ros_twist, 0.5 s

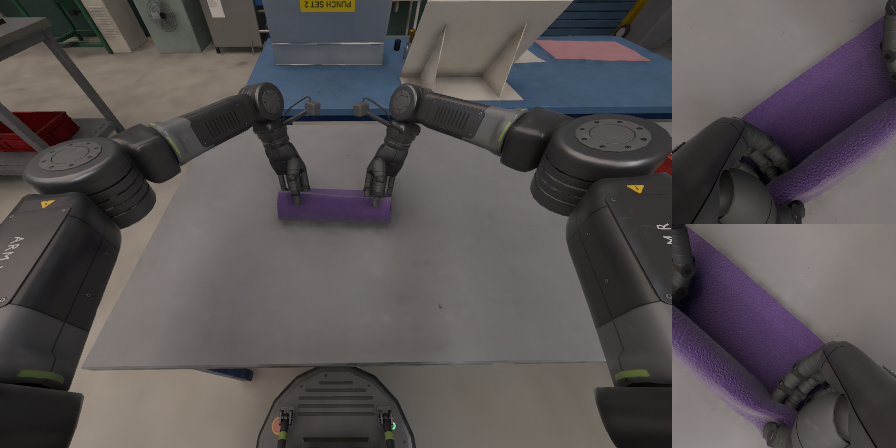R 533 -90 47, -80 16 -58, 60 19 -77, 18, tips 16 29 125, 21 62 126, 4 63 125, -13 57 122, -28 59 110. L 537 86 48, -78 -16 -60, -62 19 76, 24, tips 15 -27 124, 21 -66 125, 4 -67 125, -13 -62 122, -27 -63 110. Base. Head 0 46. Camera 138 0 484, 60 0 -80, 0 -100 0

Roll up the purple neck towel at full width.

right_twist: {linear: {x: 0.023, y: 0.000, z: -0.009}, angular: {x: 0.00, y: 0.00, z: 0.00}}
right_gripper: {position: 0.015}
right_thumb: {thumb_x: 0.000, thumb_y: 0.000, thumb_z: 0.000}
right_index: {index_x: 0.000, index_y: 0.000, index_z: 0.000}
right_middle: {middle_x: 0.000, middle_y: 0.000, middle_z: 0.000}
right_ring: {ring_x: 0.000, ring_y: 0.000, ring_z: 0.000}
right_little: {little_x: 0.000, little_y: 0.000, little_z: 0.000}
left_twist: {linear: {x: 0.022, y: 0.001, z: -0.011}, angular: {x: 0.00, y: 0.02, z: 0.00}}
left_gripper: {position: 0.023}
left_thumb: {thumb_x: 0.000, thumb_y: 0.000, thumb_z: 0.000}
left_index: {index_x: 0.000, index_y: 0.000, index_z: 0.000}
left_middle: {middle_x: 0.000, middle_y: 0.000, middle_z: 0.000}
left_ring: {ring_x: 0.000, ring_y: 0.000, ring_z: 0.000}
left_little: {little_x: 0.000, little_y: 0.000, little_z: 0.000}
cmd_vel: {linear: {x: 0.000, y: 0.000}, angular: {z: 0.000}}
head: {pan: 0.00, tilt: 0.00}
